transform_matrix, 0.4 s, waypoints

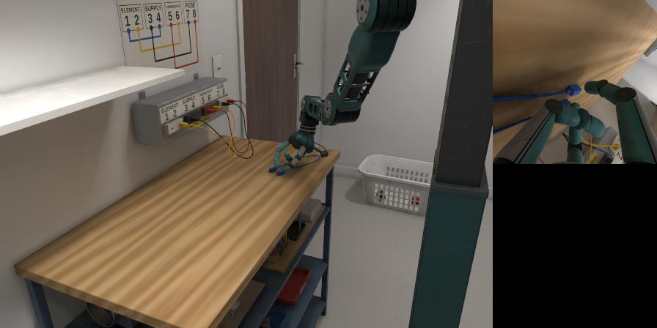R 407 -248 23, 32 70 -64, 23 59 77, 37, tips 0 30 107, 22 13 152, -22 13 153. Base. Camera -57 1010 603, 40 -83 -39, -90 -43 -4
matrix: -0.919 0.234 0.318 0.407 0.394 0.593 0.702 -0.248 -0.025 0.770 -0.637 0.023; gripper: 0.037; thumb: 0.000 0.030 0.107; index: 0.022 0.013 0.152; middle: -0.022 0.013 0.153
base: 0.000 0.000 0.000

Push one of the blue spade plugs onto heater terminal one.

matrix: -0.917 0.239 0.318 0.407 0.397 0.601 0.693 -0.249 -0.026 0.762 -0.647 0.010; thumb: 0.000 0.030 0.106; middle: -0.022 0.013 0.152
